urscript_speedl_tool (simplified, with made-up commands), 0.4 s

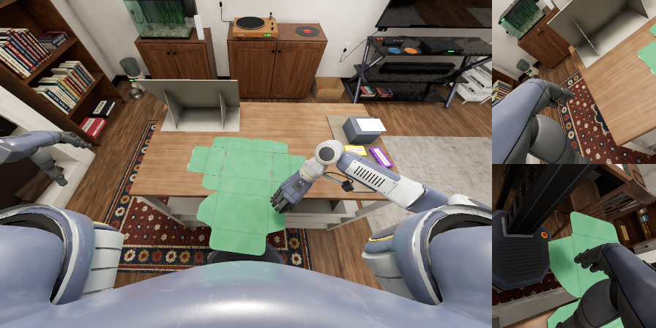R 164 599 207, -3 99 14, -69 8 -72, 96, tips 15 -12 123, 21 106 124, 4 106 125, -13 107 122, -28 104 102. L -469 383 235, 0 100 0, 0 0 -100, 96, tips 15 12 123, 21 -106 124, 4 -106 125, -13 -107 122, -28 -104 102. Base. Head 0 60. Camera 1485, 0 86 51, 100 0 0

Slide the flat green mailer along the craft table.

right: speedl(in_tool([0.072, 0.082, -0.020, -0.43, 0.11, 0.49]), a=5)
right: rq_move(0)
right: set_thumb([0.000, 0.000, 0.000])
right: set_index([0.000, 0.000, 0.000])
right: set_middle([0.000, 0.000, 0.000])
right: set_ring([0.000, 0.000, 0.000])
right: set_little([0.000, 0.000, 0.000])
left: speedl(in_tool([0.000, 0.000, 0.000, 0.00, 0.00, 0.00]), a=5)
left: rq_move(0)
left: set_thumb([0.000, 0.000, 0.000])
left: set_index([0.000, 0.000, 0.000])
left: set_middle([0.000, 0.000, 0.000])
left: set_ring([0.000, 0.000, 0.000])
left: set_little([0.000, 0.000, 0.000])
set_base([0.000, 0.000, 0.000])
set_head([0.00, 0.00])
